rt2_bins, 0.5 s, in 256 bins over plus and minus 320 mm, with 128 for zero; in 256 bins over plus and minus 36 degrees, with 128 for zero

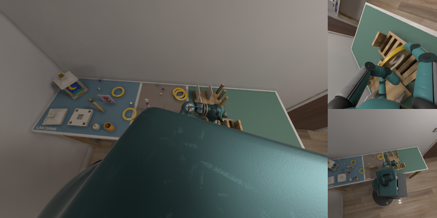R -201 -408 154, -75 -16 -64, 63 14 -77, 90, tips 0 28 104, 57 33 154, -57 33 154. Base. Head -72 61. Camera 50 -62 740, 15 -46 -88, -95 -31 0

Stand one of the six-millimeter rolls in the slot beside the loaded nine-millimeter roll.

0 128 128 109 128 128 128 125 128 128 128 128 128 128 128 128 128 128 128 128 128 128
